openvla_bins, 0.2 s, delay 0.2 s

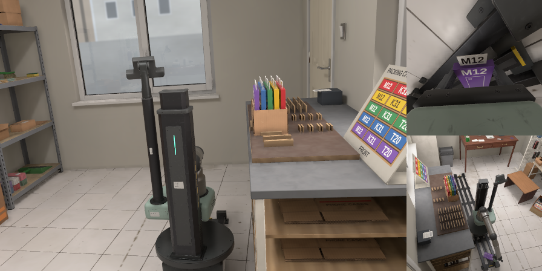R -39 568 2481, 15 99 -8, 72 -5 69, 83. Base. Camera 1251, -7 -96 -25

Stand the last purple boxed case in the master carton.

130 97 120 130 124 127 167 128 128 128
